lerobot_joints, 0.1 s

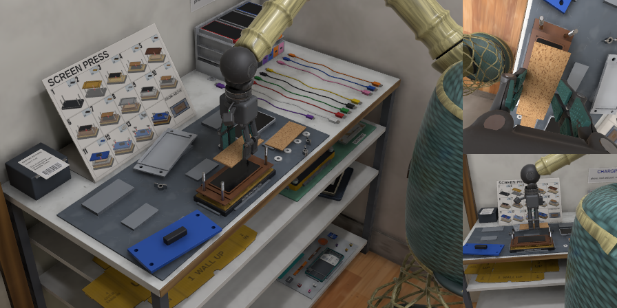R joints 129 15 60 109 -56 -66 -1, 616 94 133, 0 -1 -100, 97 -23 0, 57. Torso joints 492. Base. Camera 80 1346 1107, 33 -74 -59, -91 -40 0
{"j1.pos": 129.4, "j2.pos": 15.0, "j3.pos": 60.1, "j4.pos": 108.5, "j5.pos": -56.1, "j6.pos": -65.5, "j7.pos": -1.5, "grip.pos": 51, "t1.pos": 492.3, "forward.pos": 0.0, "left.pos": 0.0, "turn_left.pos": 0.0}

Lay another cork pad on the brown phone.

{"j1.pos": 127.4, "j2.pos": 13.1, "j3.pos": 58.6, "j4.pos": 108.6, "j5.pos": -58.1, "j6.pos": -61.8, "j7.pos": 0.7, "grip.pos": 42, "t1.pos": 490.7, "forward.pos": 0.1, "left.pos": 0.0, "turn_left.pos": 0.0}
